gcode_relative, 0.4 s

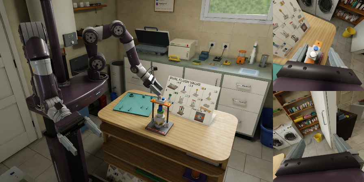R 448 -332 1277, 94 -16 -31, -20 -98 -10, 94. L 402 397 1136, 70 18 -69, 25 -97 -1, 70. Base. Camera 874 -706 1746, -45 77 -45, 86 50 -1

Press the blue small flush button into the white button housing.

T1 G91 G1 X-1.1 Y-0.9 Z0.2
T2 G91 G1 X-31.5 Y-19.6 Z24.0
